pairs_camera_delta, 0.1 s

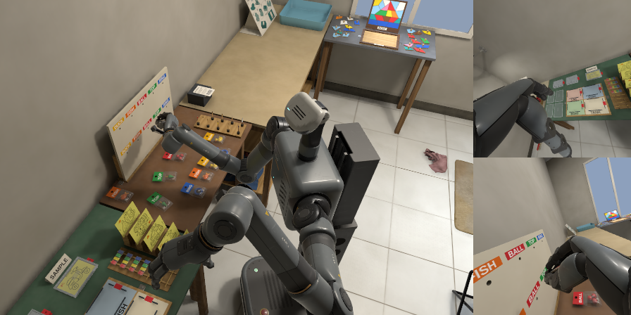R -356 -171 1620, -69 -11 71, 50 -78 36, 7, tips 16 35 123, 25 59 124, 6 59 125, -13 53 121. L -120 249 795, -1 70 72, 99 -10 11, 96, tips 17 13 122, 29 -106 123, 6 -107 125, -18 -107 121. Base. Camera 2098, 1 -70 -71

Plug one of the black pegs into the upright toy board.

R: position x=-27 y=+29 z=-47 rotation rx=+0.6 ry=-12.5 rz=+6.6 grip=-7 thumb thumb_x=+2 thumb_y=+11 thumb_z=-4 index index_x=-1 index_y=-7 index_z=-3 middle middle_x=+0 middle_y=-5 middle_z=-2 ring ring_x=+0 ring_y=+0 ring_z=+0 | L: position x=+0 y=-1 z=+0 | base forward=+0 left=+0 turn_left=+0.0
